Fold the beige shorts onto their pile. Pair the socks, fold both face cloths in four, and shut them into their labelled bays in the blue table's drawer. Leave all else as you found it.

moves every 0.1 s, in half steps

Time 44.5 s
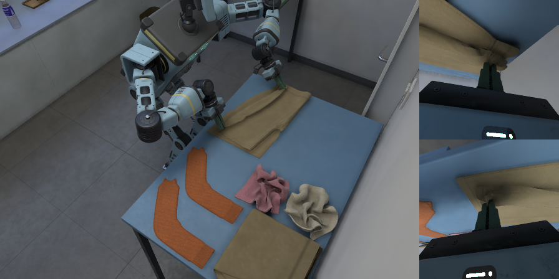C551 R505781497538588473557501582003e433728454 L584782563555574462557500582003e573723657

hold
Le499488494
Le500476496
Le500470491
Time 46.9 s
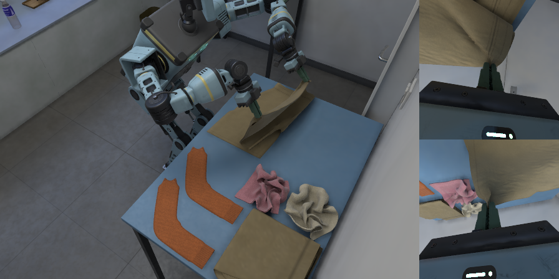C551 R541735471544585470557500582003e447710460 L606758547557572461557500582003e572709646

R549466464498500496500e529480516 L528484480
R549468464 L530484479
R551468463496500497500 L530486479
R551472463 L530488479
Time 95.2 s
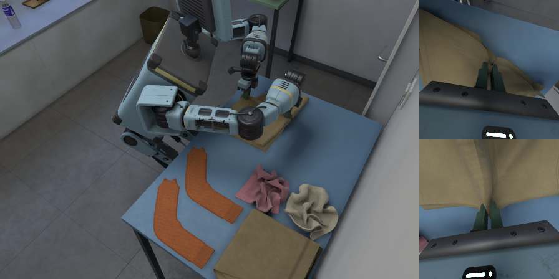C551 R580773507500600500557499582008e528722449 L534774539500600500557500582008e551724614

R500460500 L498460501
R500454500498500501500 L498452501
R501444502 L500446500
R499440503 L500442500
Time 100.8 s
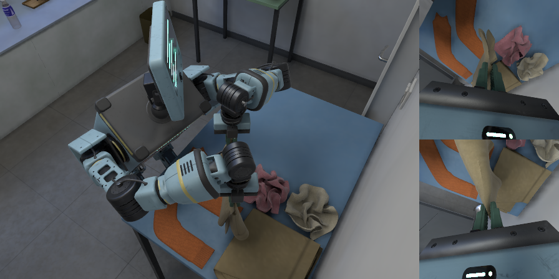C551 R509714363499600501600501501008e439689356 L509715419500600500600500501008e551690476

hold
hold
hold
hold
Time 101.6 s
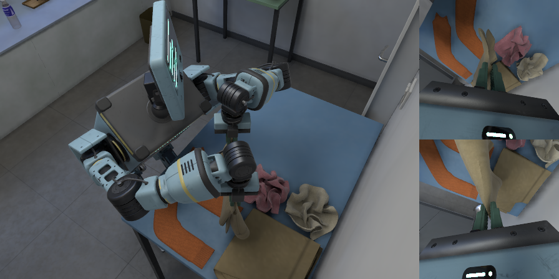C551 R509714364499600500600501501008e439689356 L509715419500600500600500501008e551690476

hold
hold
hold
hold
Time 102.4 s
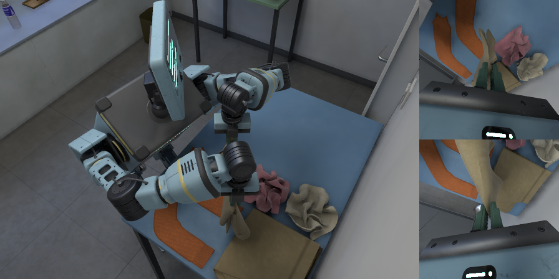C551 R509714364499600501600501501008e439689356 L509715419500600500600500501008e551690476

hold
hold
hold
hold
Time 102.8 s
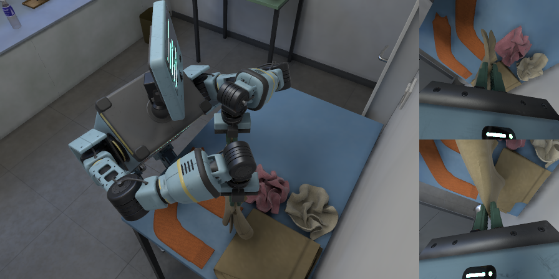C551 R509714364499600501600501501008e439689356 L509715419500600500600500501008e551690476

hold
hold
hold
hold
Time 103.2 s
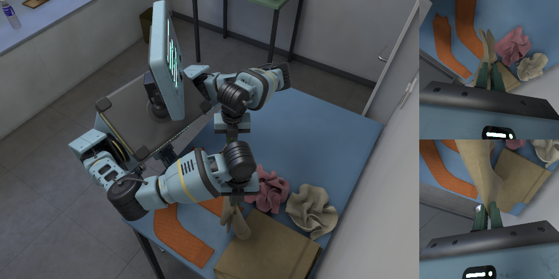C551 R509714364499600501600501501008e439689356 L509715419500600500600500501008e551690476

hold
hold
R501500493499502498500 L507500492499502498500
R502500483497506495500 L513500482497506495500e493488499
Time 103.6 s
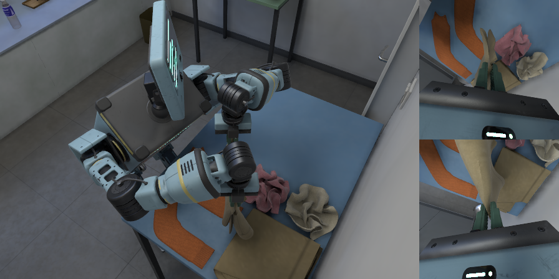C551 R509714363500600500600500501008e439689356 L510715418501600499600499500008e551690476

R504500473497508490500 L521500472498508492500e489480501
R503498469496510488500 L528496467496510488500e488484495
R503498464494512489500 L531498461495512487500e491494487
R506498460493514488500 L536498458493514488500
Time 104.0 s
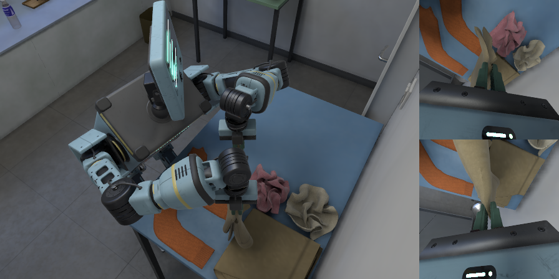C551 R510714356508600496599492492008e436689353 L516715410509599496599491492008e549687474

R509498459494514485500 L538498457493514488500
R509500459494514485500 L538500457494514485500
R510500460492514486500 L538500457494512485500
R510498460492512486500 L538498457494512485500
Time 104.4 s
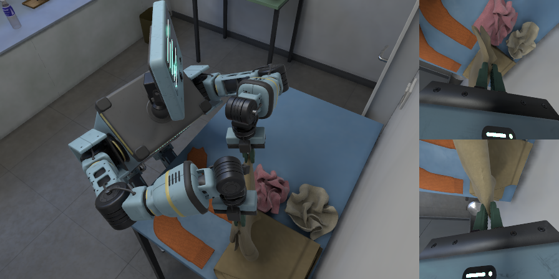C551 R512714347518598490597481483008e432690351 L524715400518598490597480483008e548688470

R513498461495512487500 L538498457492514486500
R513500461495514487500 L539500458492514486500
R516500462492514486500 L539500458495514487500e493498490
R518498465492514486500 L539498458495514487500
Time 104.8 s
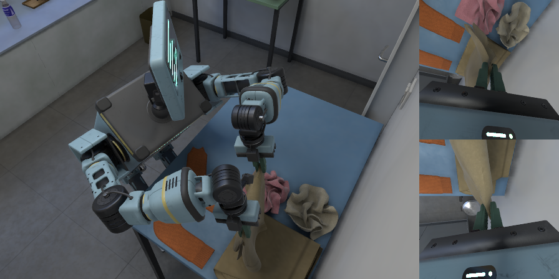C551 R515714338526595484592470474008e430691349 L533715391526595484592470474008e546689467

R518498465494514485500 L539496458492512486500
R519500464494514485500 L539498458492512486500
R522500465492512486500 L539498458494512485500
R523500467492510486500 L539500458494512485500
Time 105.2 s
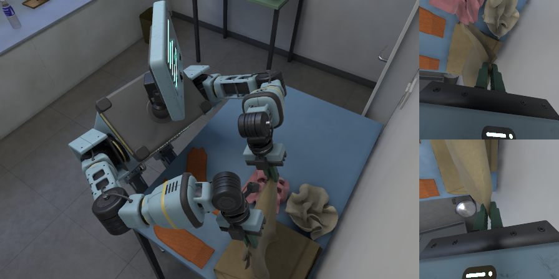C551 R520713331534591477586460467008e430692348 L541715382534591477586460467008e545690464

R524500469494508485500 L539500458494510485500
R524502469497508486500 L540500460494508485500
R526502468495508487500 L538502461494506485500
R526504468494506485500 L540504460494506485500
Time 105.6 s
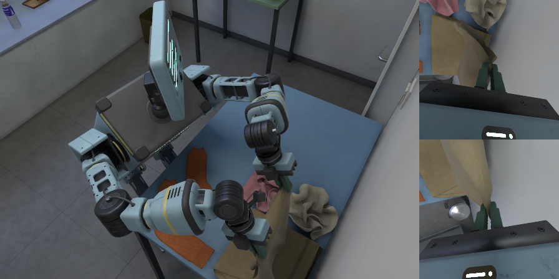C551 R525714324541586471579450464008e431694348 L549715373542586472579450464008e544692461

R529504469494506485500 L541506462494506485500
R528506467496506484500 L541506462494506485500
R529506469496506484500 L541506462496506484500
R529508469494506485500 L544508463497506486500
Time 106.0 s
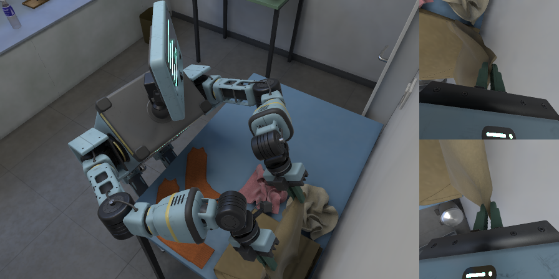C551 R531716317549580467571441462008e432697347 L558717365549580467571441462008e542694457

R529510470494506485500 L541508462494506485500
R531510469494506485500 L544510463494506485500
R531508469494504485500 L544510463494506485500
R532510471497506486500 L543510465494506485500
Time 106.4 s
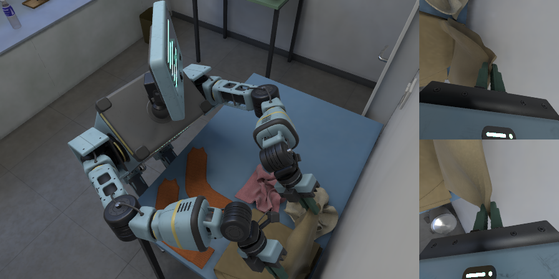C551 R538718310556573462563432462008e435700347 L568719357556574462563432462008e541698453

R530508472497506486500 L539510467495506487500
R529508478496504488500 L537510471496504488500
R522506481495504491500 L529506478496504488500
R517504486496504493500 L520504482497504490500e494500494
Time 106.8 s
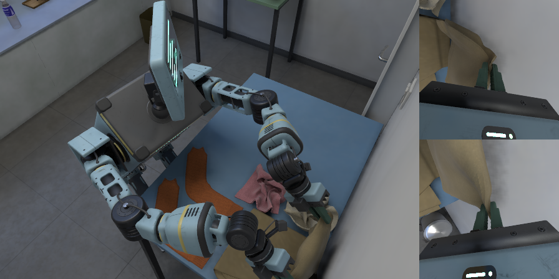C551 R543720305560568458556427461008e439703348 L575722351560568458556427461008e539701450

R510502493497502495500 L510502490e495498496
hold
hold
hold
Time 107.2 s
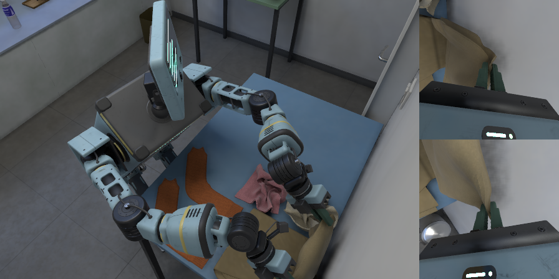C551 R544720305561567457555426462008e440704349 L576722350561567457555426461008e538701449

L501498502
hold
hold
R497498499 L499498498
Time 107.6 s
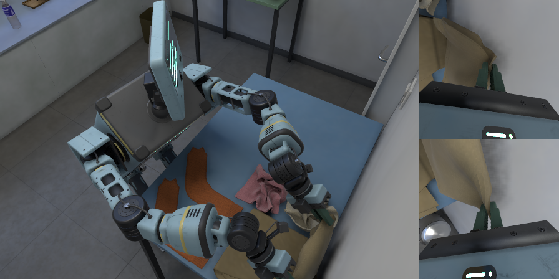C551 R544720305561567457555426462008e439704349 L576722350561567457555426461008e539701449

hold
hold
hold
hold
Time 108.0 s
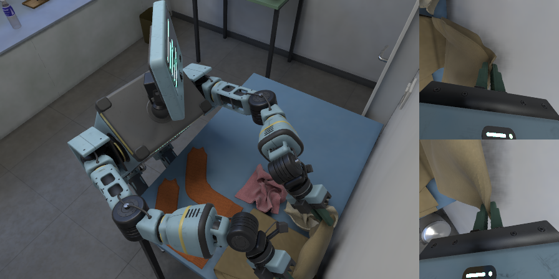C551 R544720305561567457555426462008e439704348 L576721350561567457555426462008e538701449

hold
L498498501
hold
hold
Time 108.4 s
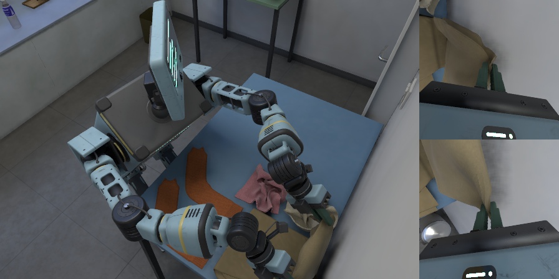C551 R544720305561567457555426462008e439704348 L576721350561567457555426461008e538701449

hold
hold
hold
hold
R500500500 L500500500
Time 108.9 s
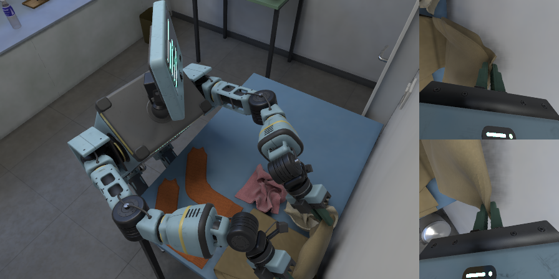C551 R544720305561567457555426462008e439704348 L576721350561567457555426461008e538701449

R500506500 L500508500
R499516498502500499500 L499516498
R498524496 L499524498
R498530496 L498528496
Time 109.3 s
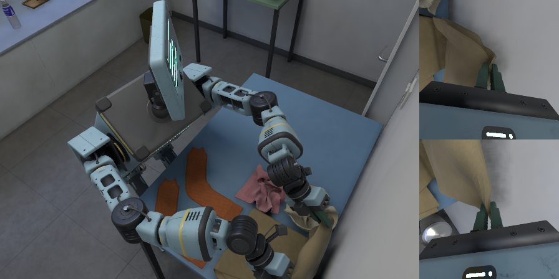C551 R544724304561567458555426461008e439705347 L575725350561567457555426461008e539702449

R497534499 L496532497
R495536498499500498500 L493534499499498498500
R488534504e477508483 L488534504
R483532511499498498500e469504480 L482532510499500498500
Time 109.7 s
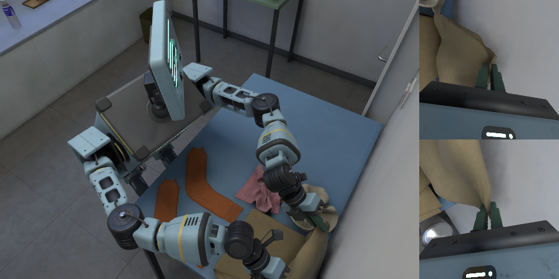C551 R543731304561567457554425462008e435708344 L574732350562566458555425462008e541705450

R479530516 L479530516
R477532517499500498500 L478530519499500498500
R477532517498500496500 L479530516498500496500
R477530517 L478530514498500496500
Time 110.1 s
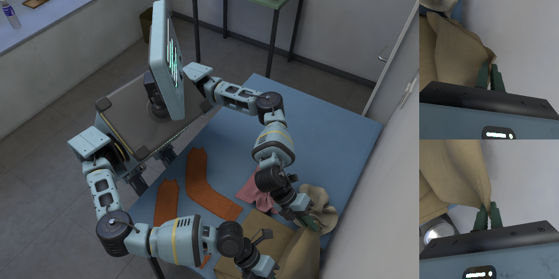C551 R538738308563565457553424463008e428710340 L569739353563565457553424463008e545707453

R476528515499500498500 L478528514498500496500e510504510
R476528515498500496500 L479528516e509500513
R476528515 L476526515499500498500
R477526517501500497500 L476526515498500496500
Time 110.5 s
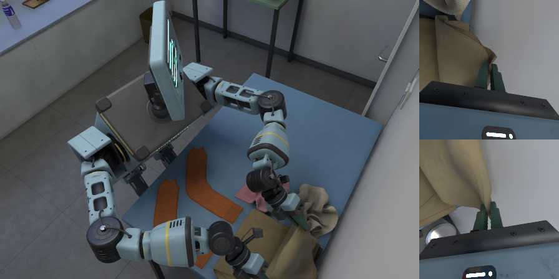C551 R533744311564563456552422464008e421713337 L564745357564563456552422464008e547708456

R477528517499500498500 L477528517
R475530516498500496500 L477528517499500498500
R476528518 L475526516496500497500
R475526516499500498500 L475526516
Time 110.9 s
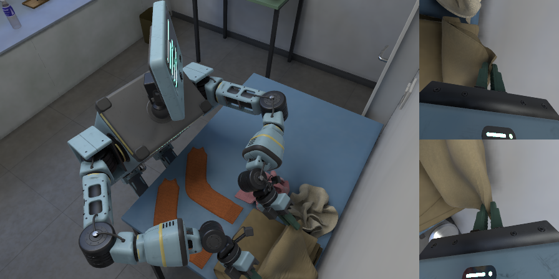C551 R527750315565561455550421465008e416716335 L559751360565561454550421465008e549710457

R476526518498500496500 L477526517499500498500
R476528518 L477526517498500496500
R475526516499500498500 L475528516
R476524518498500496500e479506495 L475528516498500496500
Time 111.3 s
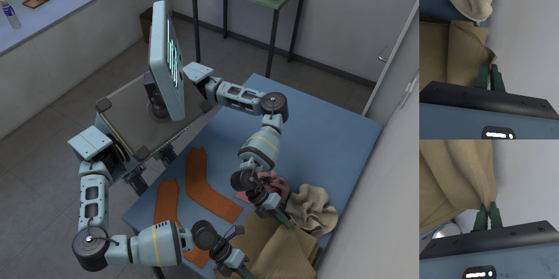C551 R522756319566559454548420466008e410719333 L554757364566559454549419466008e550713458

R476526518e479510495 L476526518
R476526518499500498500e479514495 L476524518499500498500
R475528516499500498500e479518495 L476526518499500498500
R476526518e482514496 L475526516
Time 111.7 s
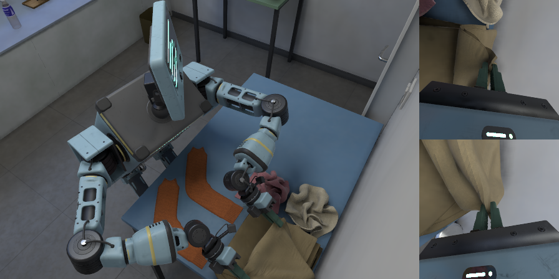C551 R517761322567558454547418467008e406722332 L548762368567558453547418467008e551715458

R476524518499500498500 L476526518498498496500e498508496
R476524518497500499500 L476526518e497506495
R475522516498500496500 L475522516498500496500e497506495
R474528519 L475528516e496510493
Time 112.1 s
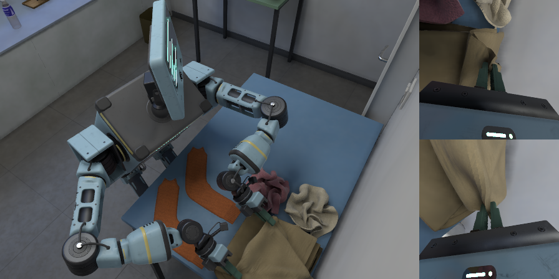C551 R512766326568556453546417468008e401724331 L544767371568556453546417468008e550717457

R474526519499500498500e478522498 L473526517499500498500e498512492
R476524518 L473524517
R474528519499500498500 L474526519499500498500
R475520516498500496500 L476520518
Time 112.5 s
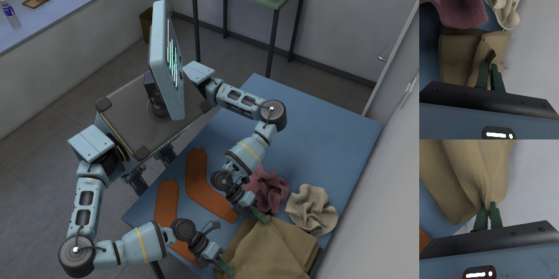C551 R507771330569555452545416468008e397728331 L538772375569555452545416469008e550720456

R475522516 L477522517499500498500
R478520514499500498500 L480520513499500498500
R483518511 L483516511499500498500
R487516509 L487514509
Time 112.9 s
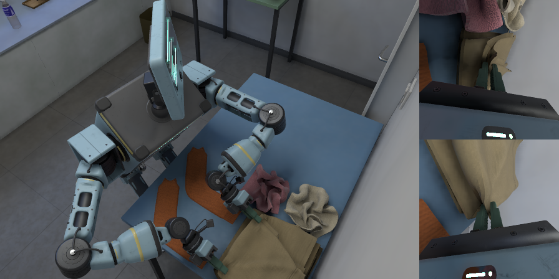C551 R502775333570553452543415469008e393732331 L533776378569553451544415470008e549723455

R494508506500500500500
R498504501
hold
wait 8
R497502499 L498502501
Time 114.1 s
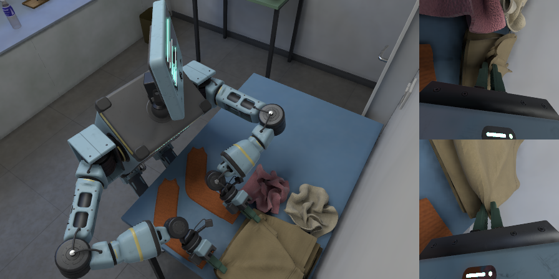C551 R501776334570553452543415470008e393732331 L533777379569553452544415470008e549723454

R496502500 L496500500
R494502501 L494500501
R494502501499500503500 L494500501
R494500501 L495500503
